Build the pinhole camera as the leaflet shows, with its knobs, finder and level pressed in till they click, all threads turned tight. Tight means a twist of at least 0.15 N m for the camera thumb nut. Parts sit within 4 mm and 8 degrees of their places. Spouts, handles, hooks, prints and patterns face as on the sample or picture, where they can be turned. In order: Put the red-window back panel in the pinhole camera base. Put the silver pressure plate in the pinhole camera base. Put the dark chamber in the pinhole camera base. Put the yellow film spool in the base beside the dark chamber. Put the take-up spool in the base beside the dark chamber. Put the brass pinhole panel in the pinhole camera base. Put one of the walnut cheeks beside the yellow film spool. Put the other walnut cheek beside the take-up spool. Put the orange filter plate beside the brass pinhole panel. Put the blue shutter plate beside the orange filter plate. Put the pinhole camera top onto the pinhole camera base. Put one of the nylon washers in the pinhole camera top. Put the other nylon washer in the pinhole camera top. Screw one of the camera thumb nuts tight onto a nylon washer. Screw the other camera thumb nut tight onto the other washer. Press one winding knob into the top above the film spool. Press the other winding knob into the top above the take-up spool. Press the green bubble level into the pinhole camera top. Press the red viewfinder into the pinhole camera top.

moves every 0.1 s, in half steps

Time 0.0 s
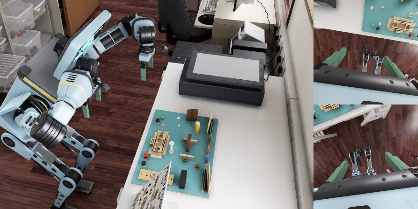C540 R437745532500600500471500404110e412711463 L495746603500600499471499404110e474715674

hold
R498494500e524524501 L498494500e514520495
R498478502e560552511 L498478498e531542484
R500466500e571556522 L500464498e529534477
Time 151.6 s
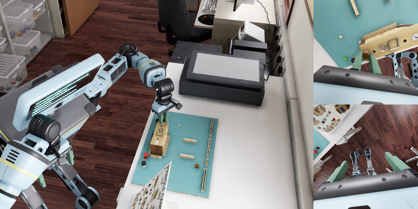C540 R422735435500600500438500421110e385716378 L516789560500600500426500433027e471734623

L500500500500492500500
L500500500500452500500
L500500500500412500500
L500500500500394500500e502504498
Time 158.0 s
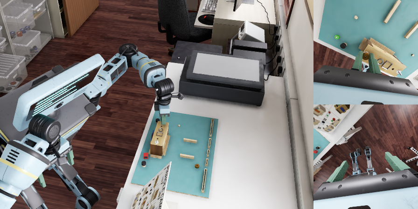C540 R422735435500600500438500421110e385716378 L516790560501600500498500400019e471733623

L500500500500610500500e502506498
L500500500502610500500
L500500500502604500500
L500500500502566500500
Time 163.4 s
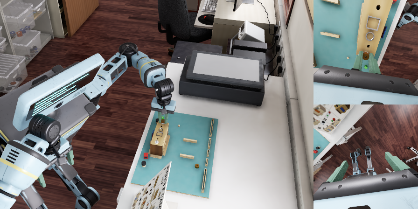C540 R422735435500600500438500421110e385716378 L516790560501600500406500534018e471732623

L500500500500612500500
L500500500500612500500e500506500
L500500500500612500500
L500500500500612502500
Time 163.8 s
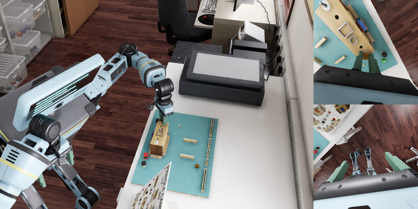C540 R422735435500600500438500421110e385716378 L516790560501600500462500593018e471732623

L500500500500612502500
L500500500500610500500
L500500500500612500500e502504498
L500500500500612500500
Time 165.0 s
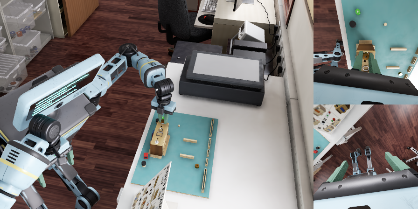C540 R422735435500600500438500421110e385716378 L516790560501600500585499448018e471733623

L500500500502610500500
L500500498500612500500e504506496
L500500500500612502500
L500500500500612502500
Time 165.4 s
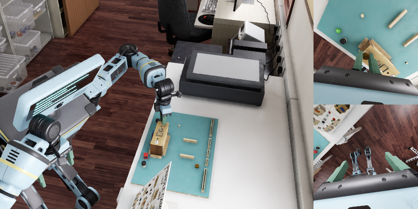C540 R422735435500600500438500421110e385716378 L516790560500600500519500402018e471733623

L500500500500612500500
L500500500500612500500e502502498
L500500500500610500500
L500500500502602500500
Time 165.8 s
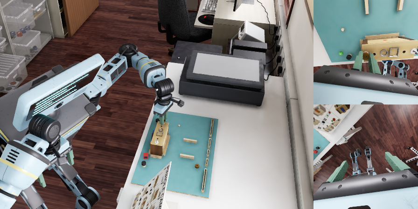C540 R422735435500600500438500421110e385716378 L516790560501600500441500420018e471733623

L500500500502566500500
hold
L500500500500504500500
hold
hold
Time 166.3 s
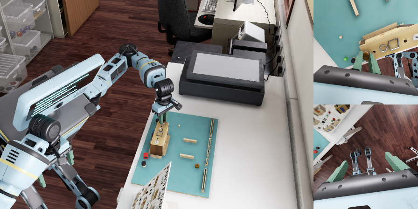C540 R422735435500600500438500421110e385716378 L516790560501600500426501433018e471733623

L500500500500500500510
L500500500500500500508
L500500500500492500500
L500500500500452500500e502504498
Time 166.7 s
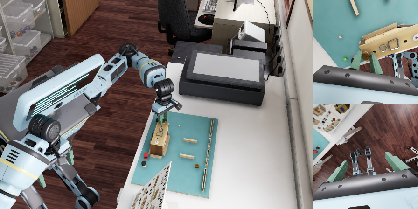C540 R422735435500600500438500421110e385716378 L516790560501600500427501431026e471733623

L500500500500412500500
L500500500500394500500
L500500500500390500500e502502498
L500500500500388500500
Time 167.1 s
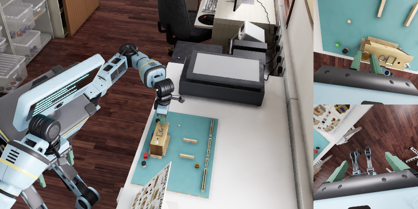C540 R422735435500600500438500421110e385716378 L516790560500600500492500400026e471733623

L500500500500388500500
L500500500500388500500
L500500500500388500500e502504498
L500500500500390500500
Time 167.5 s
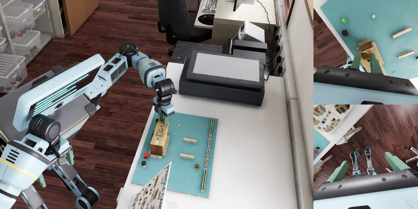C540 R422735435500600500438500421110e385716378 L516790560500600500569500427026e472733623

L500500500500390498500
L500500500500388498500
L500500500500388500500e502502498
L500500500500388500500
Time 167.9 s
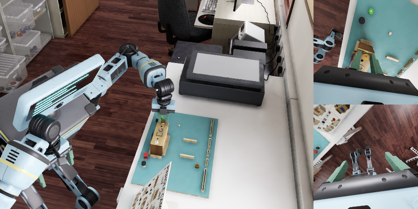C540 R422735435500600500438500421110e385716378 L516790560500600500600500502026e471733623

L500500500500390500500
L500500500500390500500
L500500500500388498500e500502500
L500500500500388498500
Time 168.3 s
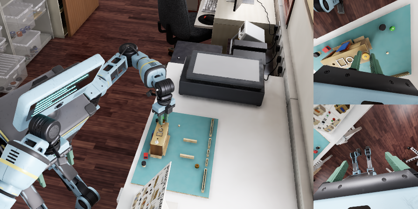C540 R422735435500600500438500421110e385716378 L516790560500600500566499576026e471733623

L500500500500390500500
L500500500500390500500
L500500500500388500500e500500500
L500500500500388500500
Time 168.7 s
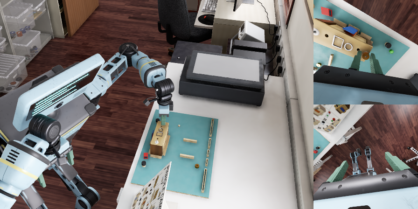C540 R422735435500600500438500421110e385716378 L516790560500600500488500599026e471732623

L500500500500388500500
L500500500500388500500e500502500
L500500500500388500500
L500500500500388500500
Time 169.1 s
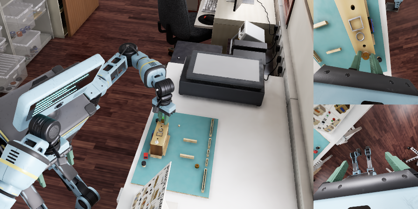C540 R422735435500600500438500421110e385716378 L516790560500600500418500558026e471732623

L500500500500390500500
L500500500500390500500e502504498
L500500500502396500500
L500500500500434500500
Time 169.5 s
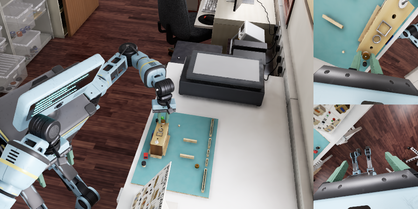C540 R422735435500600500438500421110e385716378 L516790560500600500402500480026e471732623

hold
hold
hold
L500500500502500500474
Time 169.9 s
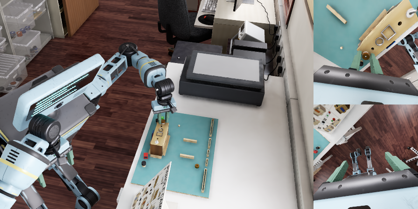C540 R422735435500600500438500421110e385716378 L516790560500600500404500471026e471732623

hold
hold
hold
L500500500500526500500
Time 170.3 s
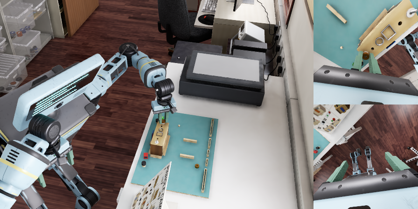C540 R422735435500600500438500421110e385716378 L516790560500600501405500470019e472732623

L500500500500570500500
L500500500500600500500
L500500500500608500500e500504500
L500500500500610502500
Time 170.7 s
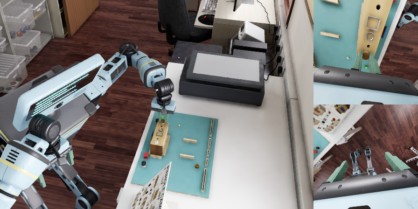C540 R422735435500600500438500421110e385716378 L516790560501600501406501534019e471732623

L500500500500612502500
L500500500500612500500
L500500500500612500500e502506498
L500500500500612502500
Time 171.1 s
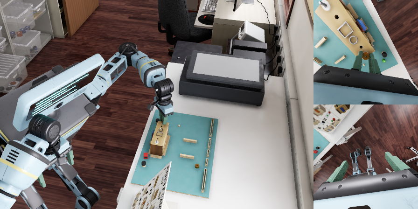C540 R422735435500600500438500421110e385716378 L516790560501600500462500593019e471732623

L500500500500610502500
L500500500500610500500
L500500500500612500500e502504498
L500500500500612500500
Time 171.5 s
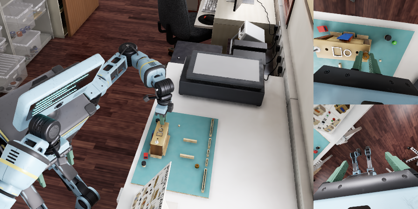C540 R422735435500600500438500421110e385716378 L516790560500600500543500590019e471732623

L500500500500612500500
L500500500500610500500e502502498
L500500500500610500500
L500500500500612500500
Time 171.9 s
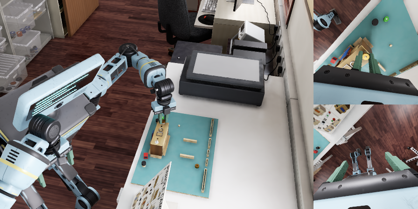C540 R422735435500600500438500421110e385716378 L516790560500600500596500529019e471732623

L500500500500612500500e502504498
L500500500500610500500
L500500500500612500500
L500500500500612500500
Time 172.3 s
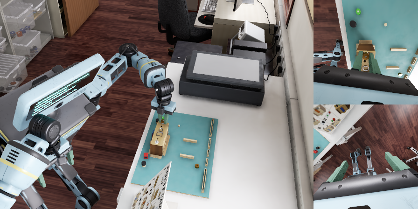C540 R422735435500600500438500421110e385716378 L516790560501600500586499448019e471733623

L500500500500610500500e502506498
L500500500500610500500
L500500500500612500500
L500500500500612500500
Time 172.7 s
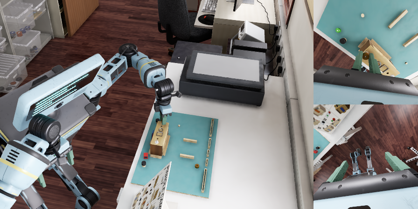C540 R422735435500600500438500421110e385716378 L516790560501600500520500402019e471733623

L500500500502612500500e502506500
L500500500502610500500
L500500500500612500500
L500500500500588500500
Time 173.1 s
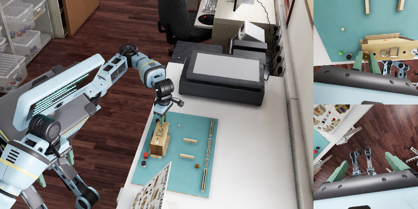C540 R422735435500600500438500421110e385716378 L516790560501600500441500420018e471733623

L500500500500542500500
hold
L500500500500494500500
hold
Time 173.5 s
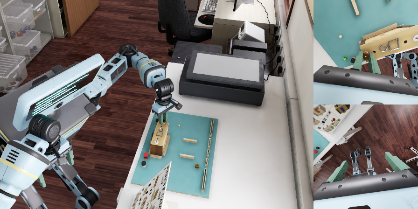C540 R422735435500600500438500421110e385716378 L516790560501600500428501431018e471733623

hold
hold
hold
L500500500500500500510
hold
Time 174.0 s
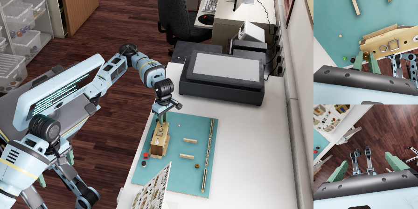C540 R422735435500600500438500421110e385716378 L516790560501600500429501430025e471733623

hold
hold
L502494498500496500500
L506478492500488500500
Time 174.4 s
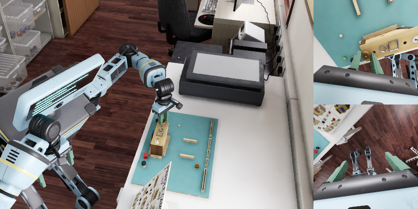C540 R422735435500600500438500421110e385716378 L516789560501600500430501428028e471733623

L515470481500472500500
L526476465500452500500
L536486454500434500508
L543496444500422500500
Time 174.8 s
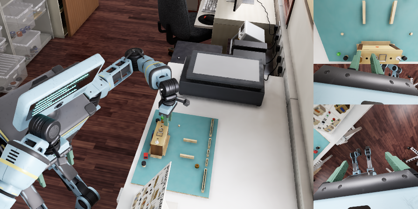C540 R422735435500600500438500421110e385716378 L523784552500600500464500407035e480736618

L545502440500414500500
L547508438500408500500
L547512436500406498500
L547516434500408498500
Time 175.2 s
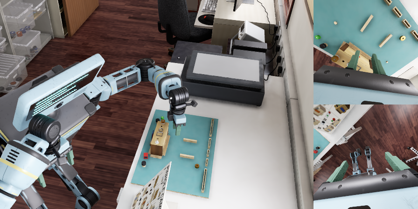C540 R422735435500600500438500421110e385716378 L533786538500600500531500405036e493743606

L547518436500408500500e547524438
L547520436500406500500e543518436
L547522436500408498500e539520434
L547524436500410498500e536522432
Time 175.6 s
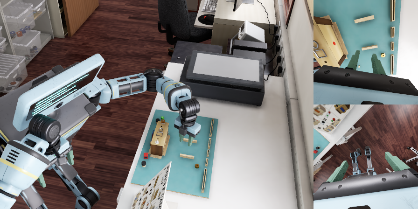C540 R422735435500600500438500421110e385716378 L543791524499600500584501446036e503748591

L545526440498412498500e529522435
L541528446498420498500e523516443
L536530454500430498500
L532528460500440498500
